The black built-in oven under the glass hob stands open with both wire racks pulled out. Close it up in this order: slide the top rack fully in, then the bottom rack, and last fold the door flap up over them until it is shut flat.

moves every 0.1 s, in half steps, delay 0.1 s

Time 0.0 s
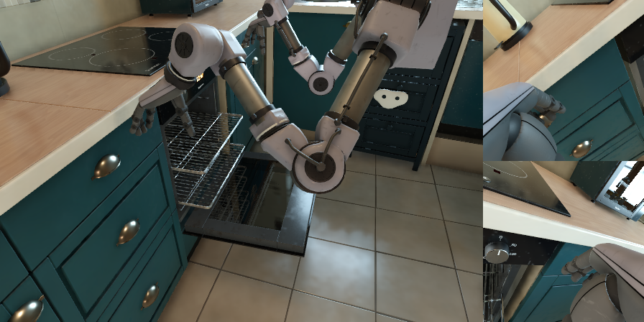C534 R511586583485599503446489583096t515488623i526605624m505606625r484606622l460602603e572606535 L456586413500600500595500470096t515512623i526395624m505394625r484394622l460398603e534589372

hold
Rt500503501i500497501m500496500r500496500l501497501 L510514500500500497500
Rt500505501i500495501m500495500r500495500l501497502 L523534501497502492500
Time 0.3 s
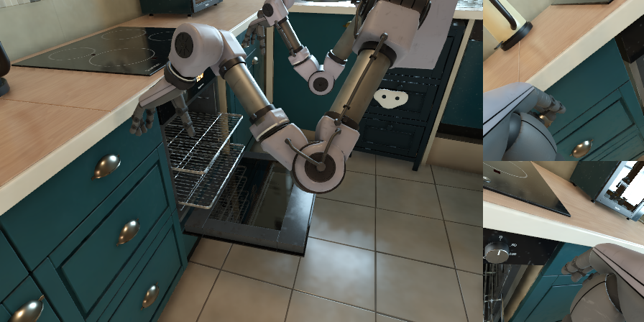C534 R511586583485599503446489583096t515488623i526605625m505605625r484605622l461601604e572606535 L456587413501600500595499470096t515512623i526395624m505394625r484394622l460398603e534589372

Rm500495500r500495500 L540556501495504486500
Rt500504500i500495500m500495500r500495500 L556572502494504482500
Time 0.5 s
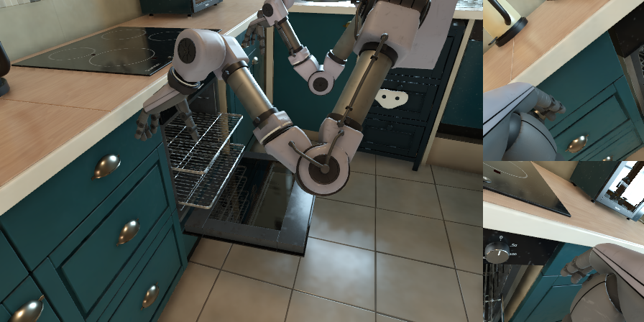C534 R511586583485599503446489583094t515493624i525600626m505602625r484601622l461599605e572606535 L460593413505600498595494469096t515512623i526395624m505394625r484394622l460398603e538591371

Rt500506500i500495500m500495500r500495500l500499501 L566580499496504481500
Rt500506500i500496500m500495500r500495500l500498501 L569578497496506481500
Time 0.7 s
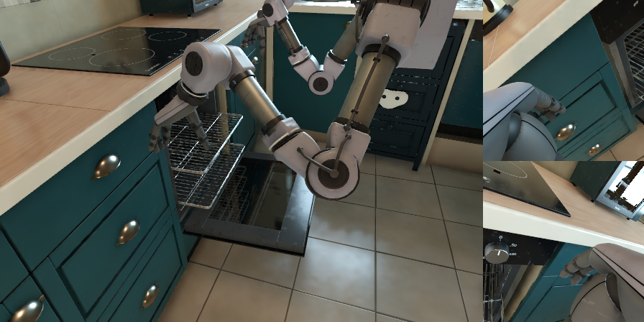C534 R511586583485599503446489583087t515496624i525597626m505598625r485598622l461599605e572606535 L467601413512599496594488468096t515512623i526395624m505394625r484394622l460398603e544593370

Rt500506500i500496500m500495500r500495500l501496502 L574576493495506479500
Rt500506500i500496500m500495500r500495500l501496502 L574568496495504479500
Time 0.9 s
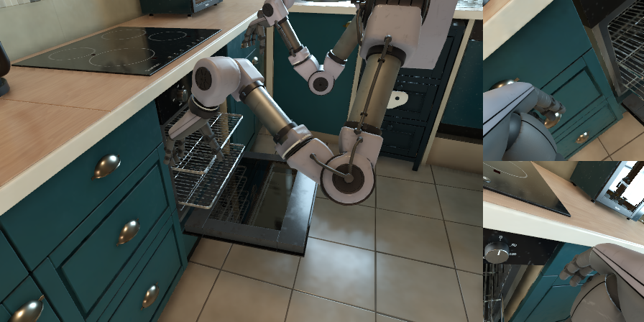C534 R511586583485599503446490583082t515499624i525595626m505596625r485596622l461597606e572606535 L474607412517598495592482466096t515512623i526395624m505394625r484394622l460398603e547593368

Rt500506500i500496500m500495500r500495500l501496502 L565558498496504481500
Rt500506500i500496500m500495500r500495500l501496502 L552542497497504485500
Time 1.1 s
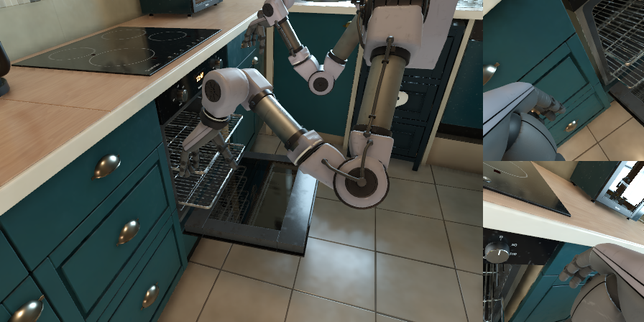C534 R511586583485599503446489583075t515502624i525592626m505593625r485592622l462594607e572606535 L482614412525597492590474466096t515512623i526395624m505394625r484394622l460398603e553594367

Rt500506500i500496500m500495500r500495500l501496502 L531524495499502491500
Rt500505500i500496500m500495500r500495500l501496502 L512510496
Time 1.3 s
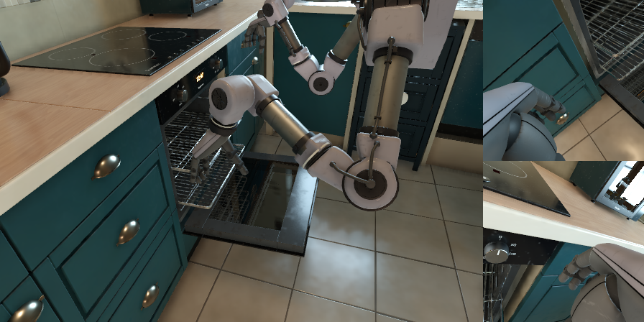C534 R511586583485599503446489583067t515507624i524589626m505589625r486588622l463591608e572606535 L487618411529595491588470465096t515512623i526395624m505394625r484394622l460398603e559595365

Rt500505500i500496500m500495500r500495500l501496501
Rt500505500i500496500m500495500r500495500l501495501
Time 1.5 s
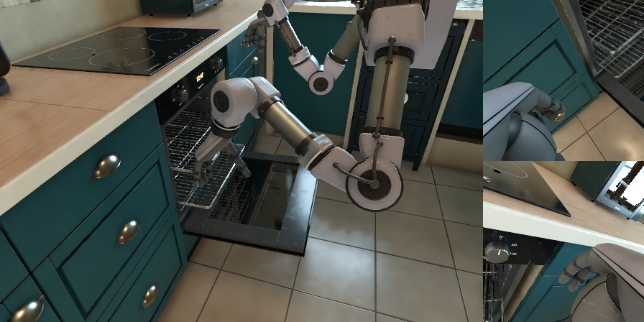C534 R511586583485599503446489583061t515510624i524587626m505586625r486585622l464587610e572606535 L487619411530595491588469465096t515512623i526395624m505394625r484394622l460398603e559594365

Rt500504500i500496500m500495500r500495500l501497500
Rt500504500i500495500m500495500r500495500l500500499
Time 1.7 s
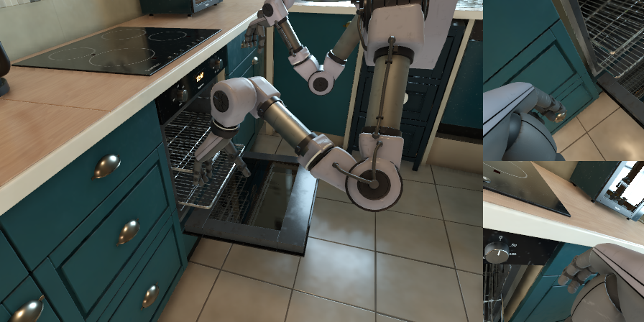C534 R511586583485599503446489583056t515513624i524584626m505582625r486582622l465582611e572606535 L487619411530595491588469465096t515512623i526395624m505394625r484394622l460398603e559594365

Rt500503500i500495500m500495500r500495500l500502498
Rt499504500i500495500m500495500r500495500
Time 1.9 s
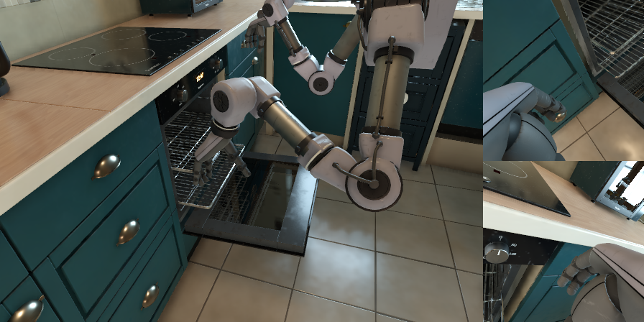C534 R511586583485599503446489583050t516515624i524581626m505579625r486579622l465582611e572606535 L487619411530595491588469465096t515512623i526395624m505394625r484394622l460398603e559594365

Ri500495500m500495500r500495500
Rt500504500i500495500m500495500r500495500l500498499
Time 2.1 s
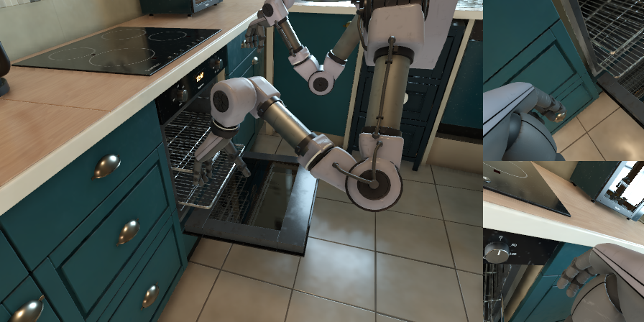C534 R511586583485599503446489583045t515517624i523578626m505576625r487576622l464583609e572606535 L487619411530595491588469465096t515512623i526395624m505394625r484394622l460398603e559594365

Rt500504500i500495500m500495500r500495500l501495500 B500505497
Rt500504500i499495500m500495500r500495500l501494500 B500515491
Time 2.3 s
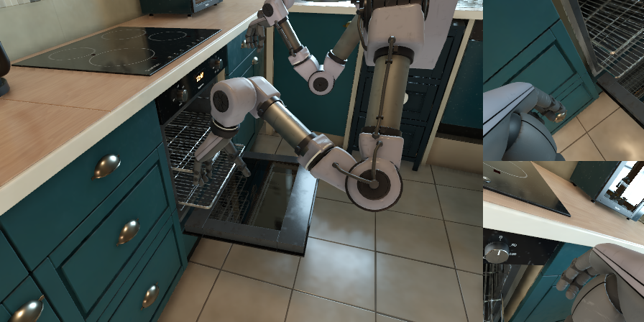C534 R512586583485599503446489584040t515519624i523575626m505573625r487572622l465580609e572606535 L487619411530595491588469464096t515512623i526395624m505394625r484394622l460398603e558594365

Rt500504500i499494500m500495500r500495500l501494500 B500529482
Rt500504500i499494500m500495500r500495500l501494500 B501542474
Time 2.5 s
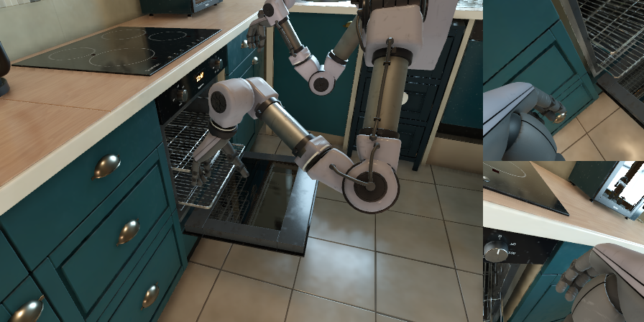C534 R512586582485599503447489584036t515521624i523572626m505570625r487570622l466577609e572606533 L486619410529595491588469463096t515512623i526395624m505394625r484394622l460398603e557595363

Rt500504500i499494500m500495500r500495500l501494500 B501554467
Rt500504500i499494500m500495500r500495500l501495500 B501561463
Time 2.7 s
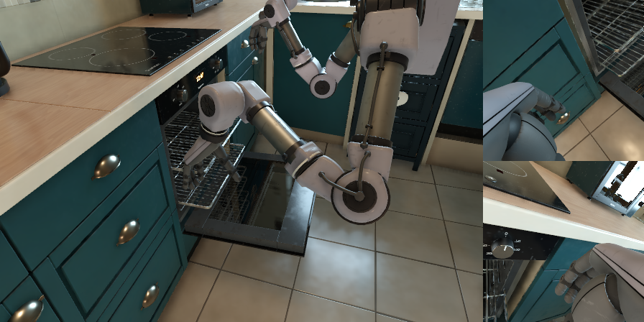C534 R514586576485599504451489586030t515523624i522568626m505567625r487567622l466573609e572606527 L480619405529595489586469459096t515512623i526395624m505394625r484394622l460398603e551595357

Rt500504500i499494500m500495500r500495500l501495500 B501564460
Rt500504500i499494500m500495500r500495500l501495500 B502562461
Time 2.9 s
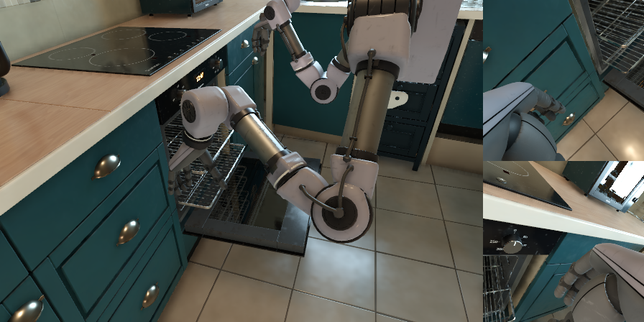C534 R517586565485599505457490590022t515526624i522563626m505563625r488563622l467569609e570606510 L470619397528595487583469453096t515512623i526395624m505394625r484394622l460398603e535595343

Rt500504500i499494500m500495500r500495500l501495500 L500500503 B502559463
Rt500505500i499494500m500495500r500495500l501495500 B501552467
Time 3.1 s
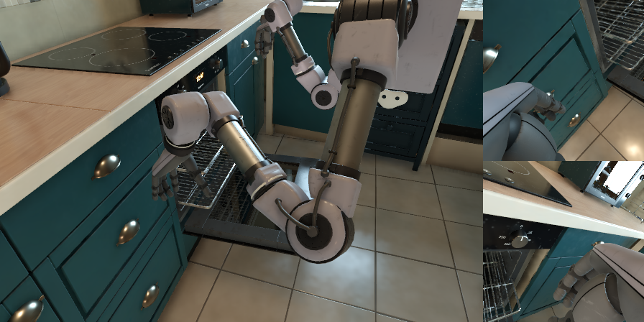C534 R518586557486599505462489592017t515529624i522560626m505560625r488560622l468566609e569606500 L462619393527595486580469449096t515512623i526395624m505394625r484394622l460398603e524595335

Rt500505500i499493500m500495500r500495500l501496500 B501542473
Rt500505500i499493500m500495500r500495500l501496500 B501531481
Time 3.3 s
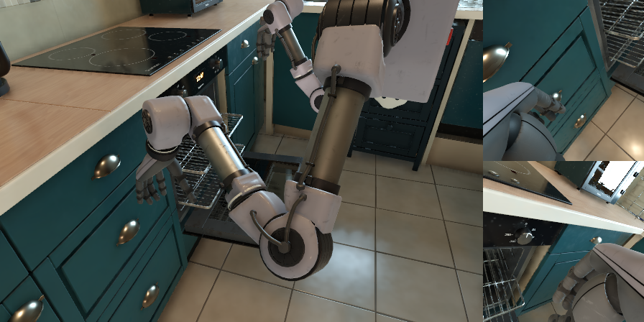C534 R518586553486599506466489593012t515531624i521557626m505558625r488557622l468564609e568606495 L457618390527595485578469446096t515512623i526395624m505394625r484394622l460398603e519595332

Rt500505500m500495500r500495500l501496500 B500517490
Rt500505500m500495500r500496500l501496500
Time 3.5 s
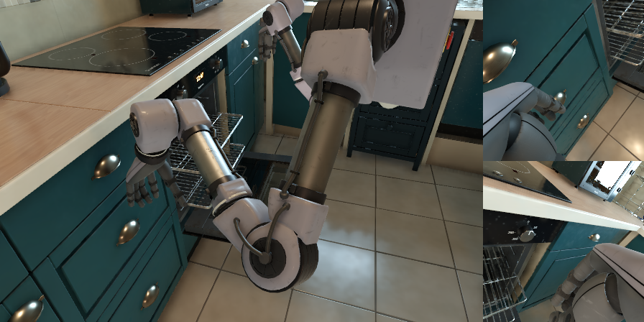C534 R518586548486599506468489594003t515535624i521552626m505554626r489554622l469561609e566606488 L453618387526595484577469444096t515512623i526395624m505394625r484394622l460398603e512595327

Rt500505500i500498499l501496500
Rt500505500l501495500
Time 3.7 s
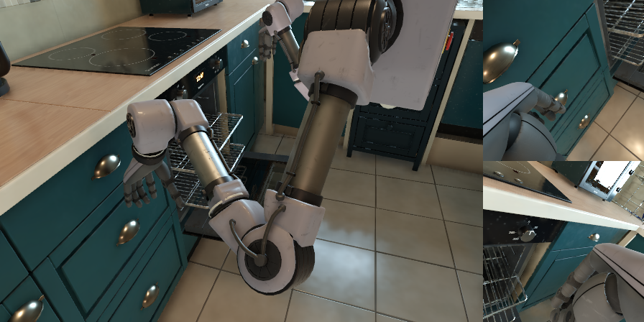C534 R519586549486599507468489594000t515538625i521551626m505551626r489551622l470558609e566606488 L454619388527595484577469444096t515512623i526395624m505394625r484394622l460398603e512595327

Rt500505500l501495500
Rt500504498i500498499m500499499l501496500
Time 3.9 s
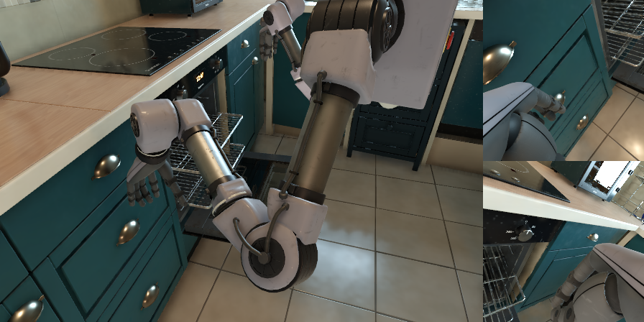C534 R519586550486599506468489594000t515540625i521551626m505550626r489551622l470555609e566606488 L454619389527595484577469444096t515512623i526395624m505394625r484394622l460398603e512595327

Rt501513495i499493497m500497498
Rt501506498i500496499m500498499
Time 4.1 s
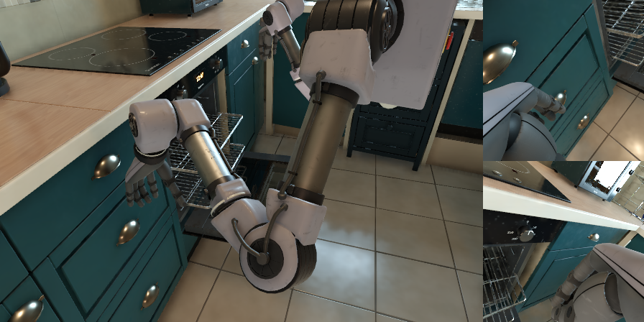C534 R519586549486599506468489594000t515541624i521551625m505550625r489551622l471553609e566606488 L454619388526595484577469444096t515512623i526395624m505394625r484394622l460398603e512595327

Rt501503499i500497499m500499500l500499500
hold
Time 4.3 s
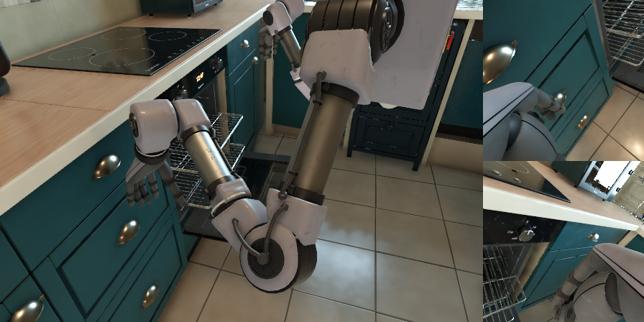C534 R519586549486599506468489594000t515541624i521551626m505550625r489551622l471552609e566606488 L454619388527595484577469444096t515512623i526395624m505394625r484394622l460398603e512595327

hold
R492506503503492498500
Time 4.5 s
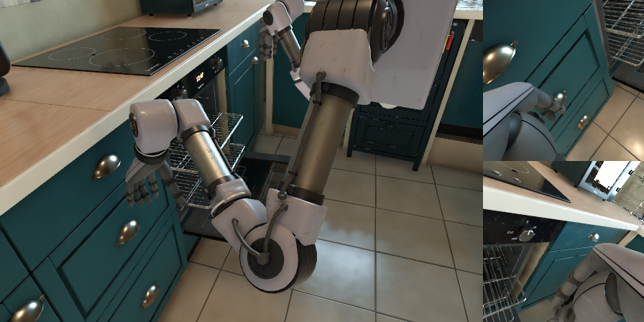C534 R519586549486599506468489594000t515541624i521551625m505550625r489551622l471552609e566606488 L454619388526595484577469444096t515512623i526395624m505394625r484394622l460398603e512595327

R486514508506482498500
R480522510509472499500
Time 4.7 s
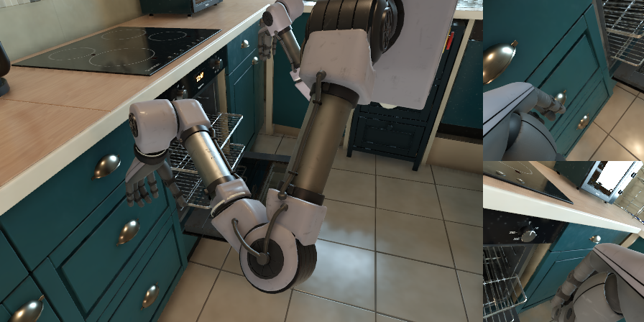C534 R517587550487599508462488592000t515541624i521551625m505550625r489551622l471552609e567606489 L454619388526595484577469444096t515512623i526395624m505394625r484394622l460398603e512595327

R476526508512466499500
R473528507513464498500
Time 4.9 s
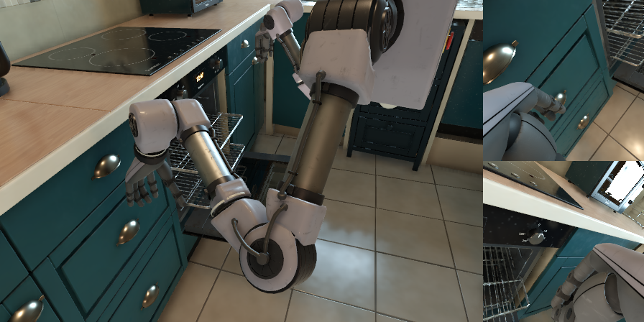C534 R516589551487599509454486588000t515541624i521551625m505550625r489551622l471552609e569607489 L454619388526595484577469444096t515512623i526395624m505394625r484394622l460398603e512595327

R471530504512464499500
R471530501511462502500
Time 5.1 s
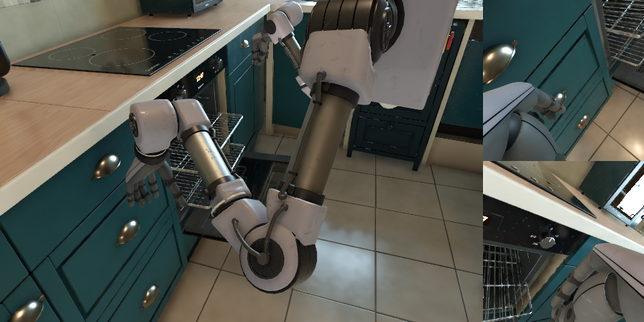C534 R512593552486598512440482578000t515541624i521551625m505550625r489551622l471552609e575608490 L454619388526595484577469444096t515512623i526395624m505394625r484394622l460398603e512595327

R470532497511462505500
R473534493511464505500
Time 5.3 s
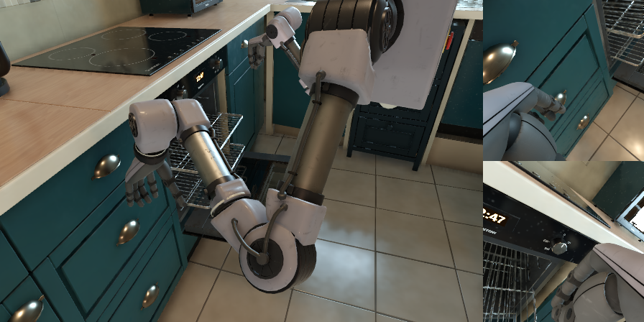C534 R509596552483598514430478568000t515541624i521551625m505550625r489551622l471552609e579609490 L454619388527595484577469444096t515512623i526395624m505394625r484394622l460398603e512595327

R473536490511462505500
R473536487510462507500
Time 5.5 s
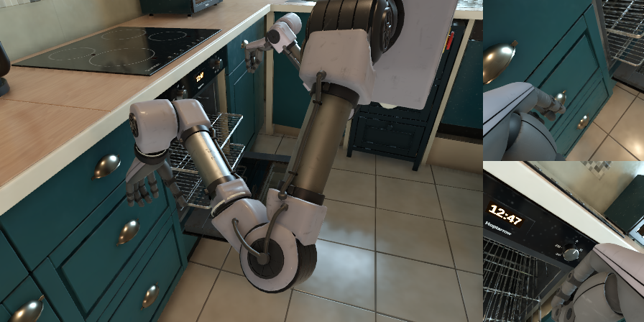C534 R506600551480597516422475558000t515541624i521551625m505550625r489551622l471552609e583610490 L454619388527595484577469444096t515512623i526395624m505394625r484394622l460398603e512595327

R474538484508462511500
R478538479508464514500i500498499
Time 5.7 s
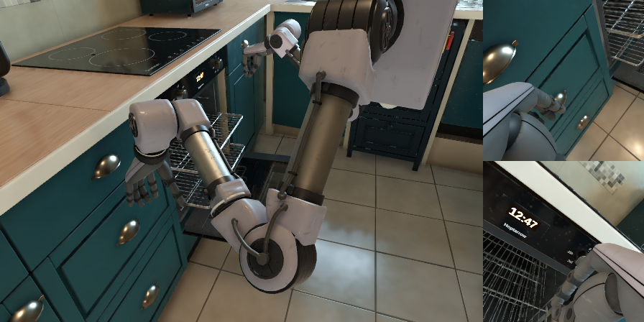C534 R503604549475595516416470545000t515541624i521551625m505550625r489551622l471552609e588611491 L454619388526595484577469444096t515512623i526395624m505394625r484394622l460398603e512595327

R480538475507464517500
R482538471507466520500
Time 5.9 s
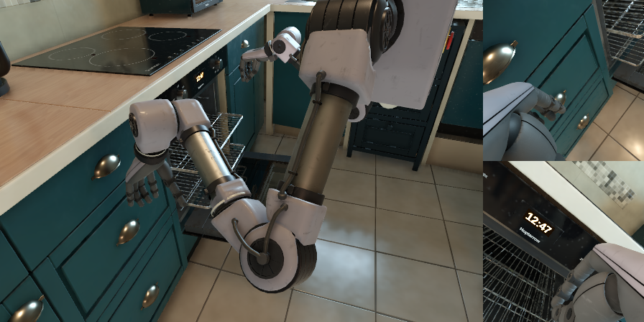C534 R500608546468593515413465533000t515541624i521551625m505550625r489551622l471552609e593611491 L454619388527595484577469444096t515512623i526395624m505394625r484394622l460398603e512595327

R485538469505468521500
R488538467505470524500i500497499
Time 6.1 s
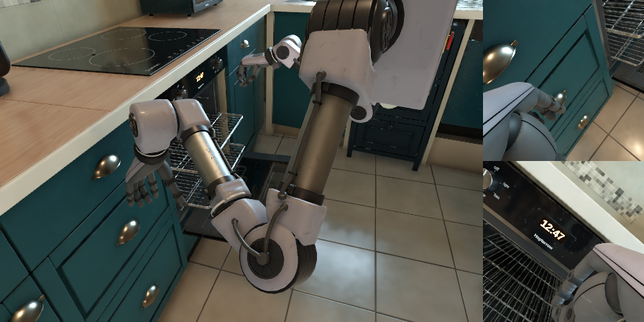C534 R498612543460591513412458522000t515541624i521551625m505550625r489551622l471552609e599612491 L454619388527595484577469444096t515512623i526395624m505394625r484394622l460398603e512595327

R494536467503474528500
R498528474500482524500
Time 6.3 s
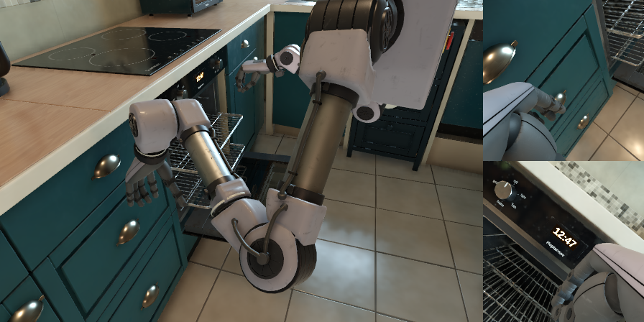C534 R497615540450586509415449513000t515541624i521551625m505550625r489551622l471552609e605611490 L454619388527595484577469444096t515512623i526395624m505394625r484394622l460398603e512595327

R502520482500488520500
R500510490
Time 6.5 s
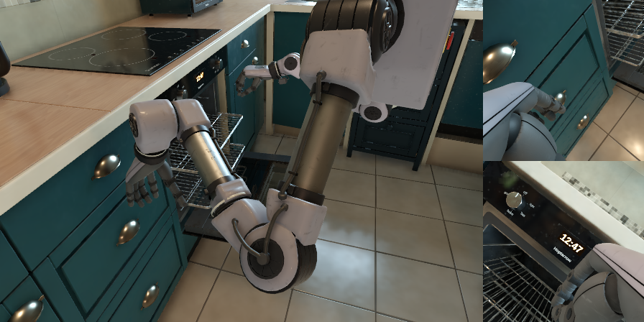C534 R497617538445583508417445510000t515541624i521551625m505550625r489551622l471552609e607611490 L454619388527595484577469444096t515512623i526395624m505394625r484394622l460398603e512595327

hold
hold
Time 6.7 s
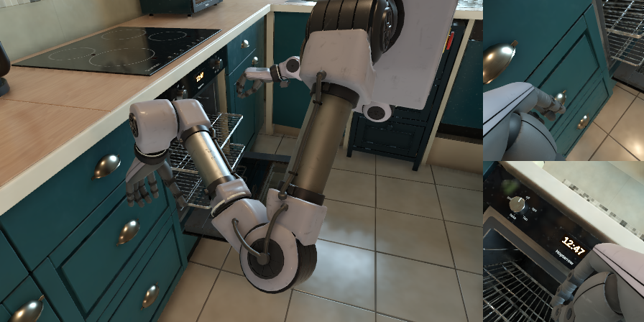C534 R497618537443582507419442509000t515541624i521551625m505550625r489551622l471552609e610611490 L454619388527595484577469444096t515512623i526395624m505394625r484394622l460398603e512595327

hold
hold
R501506502 L500506500
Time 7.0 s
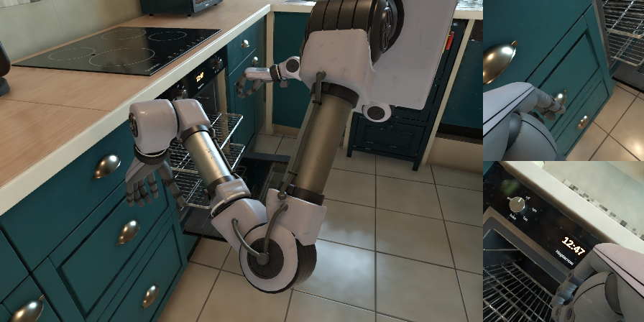C534 R497618537443582507419442509000t515541624i521551625m505550625r489551622l471552609e610611490 L454619388526595484577469444096t515512623i526395624m505394625r484394622l460398603e512595327

R500514500e501514502 L500514500e500514500
R500526500e501528502 L500526500e499526498
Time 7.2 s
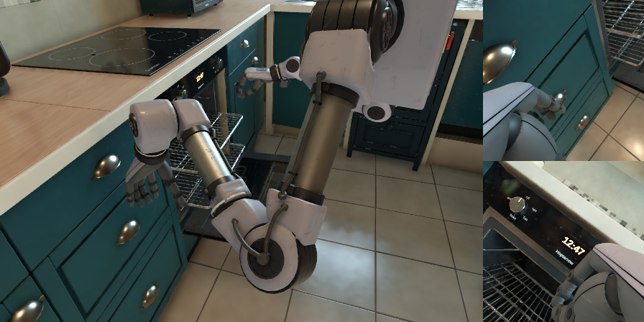C534 R497619537443582507419442509000t515541624i521551625m505550625r489551622l471552609e610612490 L454619388527595484577469444096t515512623i526395624m505394625r484394622l460398603e512596327

R500536500e501540502 L500536500e499538498
R500542500e503540500 L500544500e501544502
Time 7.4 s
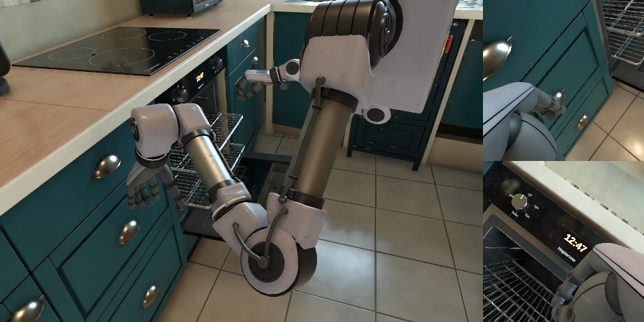C534 R497622537443582507419442509000t515541624i521551625m505550625r489551622l471552609e610616490 L454623388527595484577469444096t515512623i526395624m505394625r484394622l460398603e512600327

R500554500e502544496 L500554500e507550507
R500554500e502544496 L500552500e506550505
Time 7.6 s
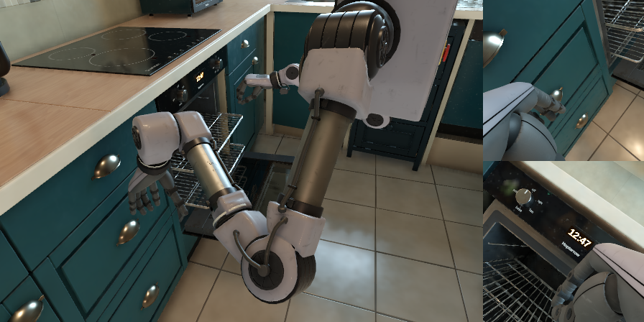C534 R497625537443582507419442509000t515541624i521551625m505550625r489551622l471552609e610618490 L454626388526595484577469444096t515512623i526395624m505394625r484394622l460398603e512602327

R500546500e502542499 L500544500e501544502
R500542500e501542502 L500542500e500542500
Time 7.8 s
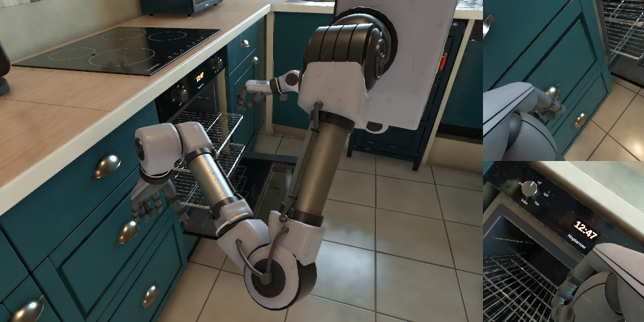C534 R497633537443582507419442509000t515541624i521551625m505550625r489551622l471552609e610625489 L454633388527595484577469444096t515512623i526395624m505394625r484394622l460398603e513610328

R500538500e501542502 L500538500e499540498
R500540500e500544500 L500542500e499542498
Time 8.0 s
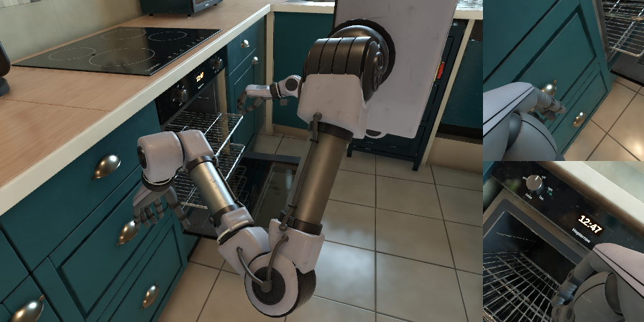C534 R497637537443582507419442509000t515541624i521551625m505550625r489551622l471552609e610629490 L454638388527595484577469444096t515512623i526395624m505394625r484394622l460398603e513614328

R500542500e500544500 L500544500e500544500
R499544498e502542499 L500544500e501544502
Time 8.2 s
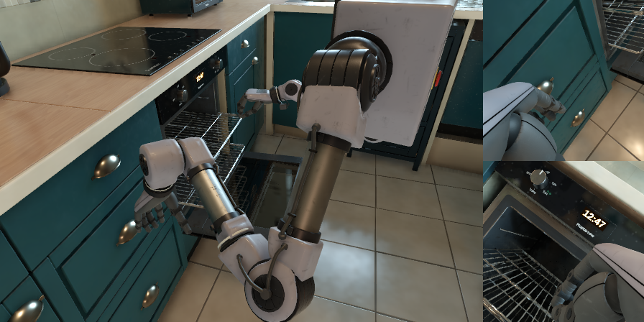C534 R497641537443582507419442509000t515541624i521551625m505550625r489551622l471552609e610634490 L454642388526595484577469444096t515512623i526395624m505394625r484394622l460398603e513619328

R500542500e502542499 L500540500e500542500
R500544500e503542500 L500542500e500542500
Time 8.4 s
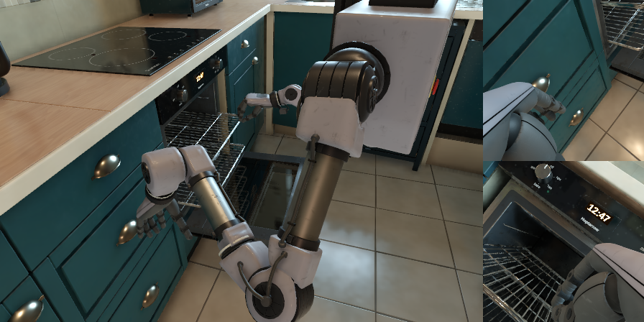C534 R497646537443582507419442509000t515541624i521551625m505550625r489551622l471552609e610638489 L454647388526595484577469444096t515512623i526395624m505394625r484394622l460398603e513623328

R500540500e501542502 L500542500e499542498
R500540500e500542500 L500540500e500542500
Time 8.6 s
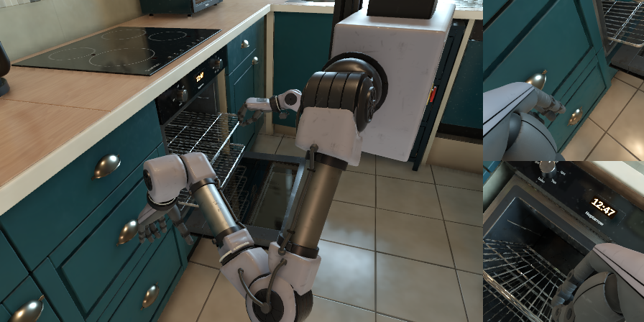C534 R497651537443582507419442509000t515541624i521551625m505550625r489551622l471552609e610643490 L454651388526595484577469444096t515512623i526395624m505394625r484394622l460398603e513628328

R500540500e500542500 L500540500e500542500
R500542500e501542502 L500540500e500542500
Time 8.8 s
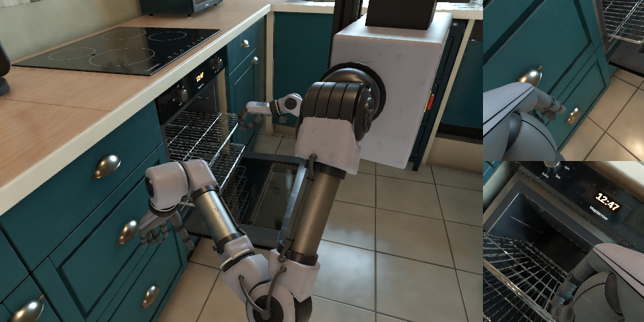C534 R497655537443582507419442509000t515541624i521551625m505550625r489551622l471552609e610647490 L454655388526595484577469444096t515512623i526395624m505394625r484394622l460398603e513632328

R500542500e501542502 L500542500e500542500
R500542500e500542500 L500542500e500542500
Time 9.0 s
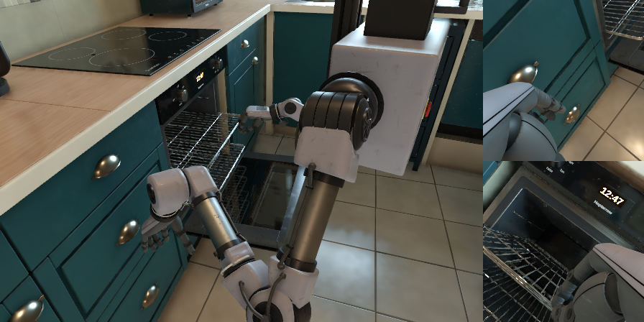C534 R497659537443582507419442509000t515541624i521551625m505550625r489551622l471552609e610652490 L454660388526595484577469444096t515512623i526395624m505394625r484394622l460398603e513636328

R500542500e500542500 L500542500e500542500
R500540500e500542500 L500542500e499542498
